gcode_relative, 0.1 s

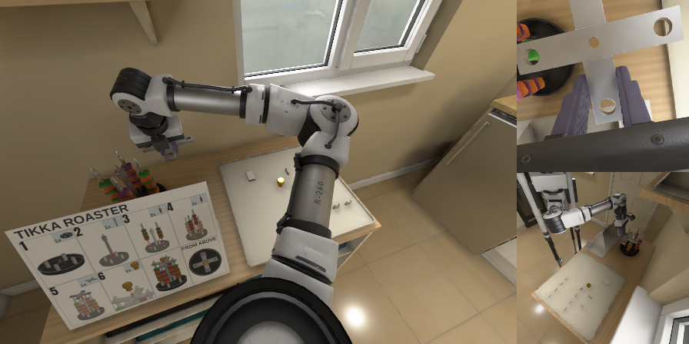R 649 328 277, 33 17 -93, 48 -88 0, 26. Base. Head 8 47. Camera 249 11 657, 67 10 -73, 14 -99 0

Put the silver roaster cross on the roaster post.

G91 G1 X-9.9 Y21.8 Z-0.8 A0.0 B0.0 C0.0 S0.3
